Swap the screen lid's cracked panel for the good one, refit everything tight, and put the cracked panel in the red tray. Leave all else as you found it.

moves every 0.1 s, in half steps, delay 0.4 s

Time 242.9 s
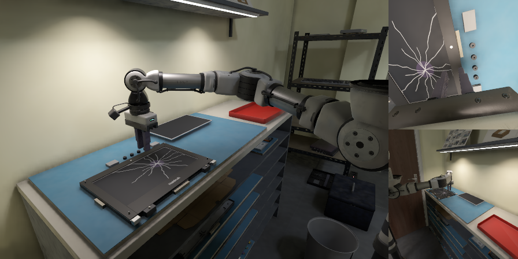C521 R457579411499600501420499560024e547528427

R568500409
R557500423
R543500444
R528500463
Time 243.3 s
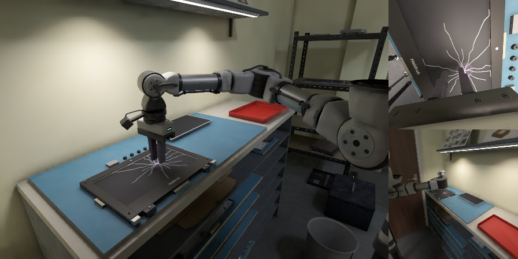C521 R475579389499600501420499560024e555526431

R516500478
R508500489
hold
hold
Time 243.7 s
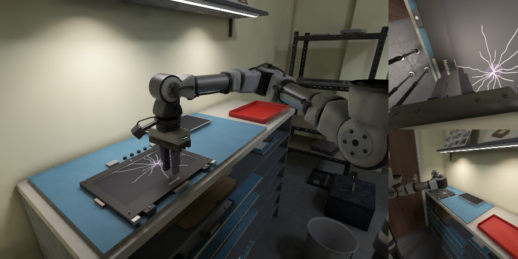C521 R482579378499600501420499560024e557525431

hold
R500502500500498500528
hold
hold
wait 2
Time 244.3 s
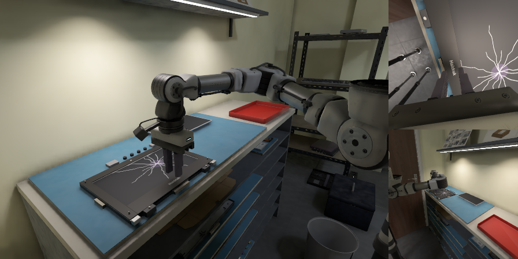C521 R483579378500600500420499560024e557525431

hold
hold
hold
R500510500
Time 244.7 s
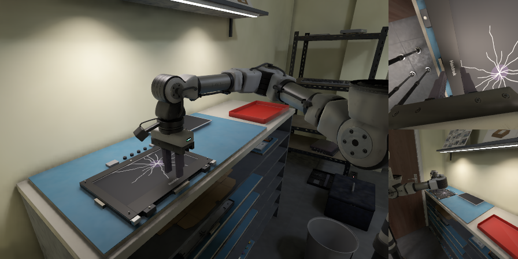C521 R483579378500600500420499559052e557525431

R499528498
R499536498
R499530498
R500516500
R500506500
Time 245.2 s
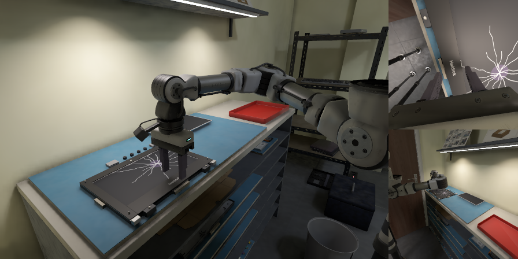C521 R483580378500600500420499560052e557526431

hold
hold
hold
R500500500500500500460
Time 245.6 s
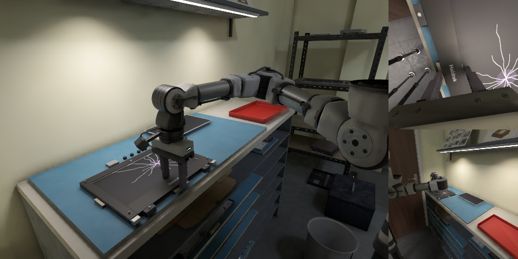C521 R483585377500600500420499559052e556528431

R500500500500500500460
R500500500500500500460
hold
R500500500500500500460
R500500500500500500490
R500498500500500500490
R500498500500500500490
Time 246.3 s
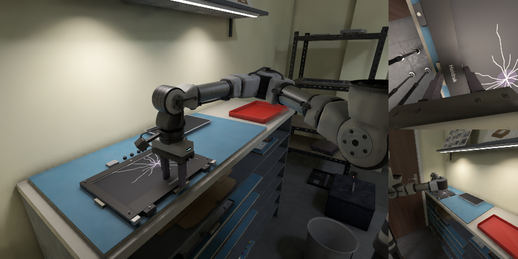C521 R483585377500600500420499559042e556528431

R500496500501500502500
R500494500
R500490500
R500488500
R500486500
R500484500
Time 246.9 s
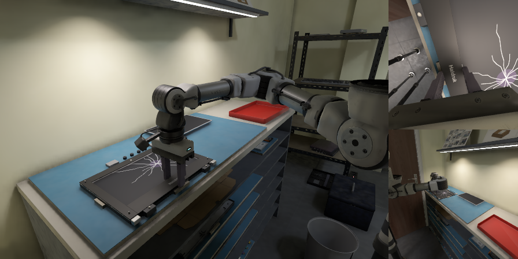C521 R483585377499600501420499560042e557528431

R500482500
R500480500
R500484500
hold
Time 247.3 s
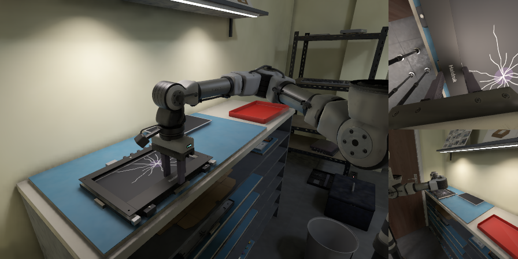C521 R483582377499600501420499559042e557526431

hold
hold
R514492515
R533484535
